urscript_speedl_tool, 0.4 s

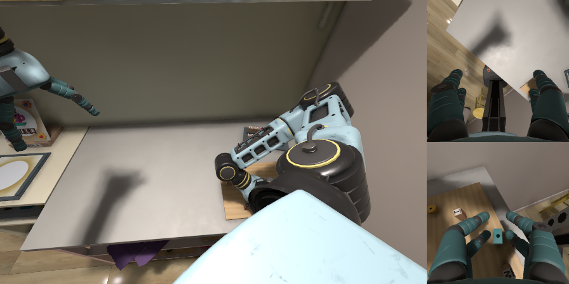R 196 578 221, 72 65 -25, -33 0 -95, 26, tips 19 -21 131, 19 21 131, -19 21 131, -19 -21 131. L -319 232 255, 0 100 0, 68 0 74, 112, tips 19 66 131, 19 -66 131, -19 -66 131, -19 66 131. Base. Camera 1457, 0 76 65, 100 0 0

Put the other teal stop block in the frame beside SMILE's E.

speedl(in_tool([-0.034, -0.001, 0.028, 0.00, 0.00, 0.00]), a=5) # right
rq_move(218) # right
set_thumb([0.000, 0.013, 0.000]) # right
set_index([0.000, -0.013, 0.000]) # right
set_middle([0.000, -0.011, 0.000]) # right
set_ring([0.000, 0.011, 0.000]) # right
speedl(in_tool([0.000, 0.000, 0.000, 0.00, 0.00, 0.00]), a=5) # left
rq_move(0) # left
set_thumb([0.000, 0.000, 0.000]) # left
set_index([0.000, 0.000, 0.000]) # left
set_middle([0.000, 0.000, 0.000]) # left
set_ring([0.000, 0.000, 0.000]) # left
set_base([0.000, 0.000, 0.000])
